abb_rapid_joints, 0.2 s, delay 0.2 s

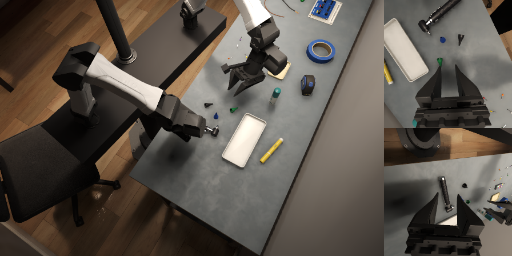R joints 22 18 106 48 63 25, 329 -93 901, -6 46 -88, 4 89 46, 44. L joints 14 30 91 58 69 86, 418 109 894, -7 -34 -94, -95 30 -3, 33. Camera 659 -382 1743, -29 30 -91, 78 62 -4
T_ROB_R: MoveAbsJ [21.5,18.3,106.1,48.5,63.1,24.9], vmax, fine, tool0;
T_ROB_R: g_MoveTo 44.0;
T_ROB_L: MoveAbsJ [13.7,30.2,91.0,58.1,69.4,86.1], vmax, fine, tool0;
T_ROB_L: g_MoveTo 33.2;

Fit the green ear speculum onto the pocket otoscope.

T_ROB_R: MoveAbsJ [28.6,27.5,98.3,49.2,71.0,17.8], vmax, fine, tool0;
T_ROB_L: MoveAbsJ [16.8,40.8,80.4,59.8,75.0,87.9], vmax, fine, tool0;
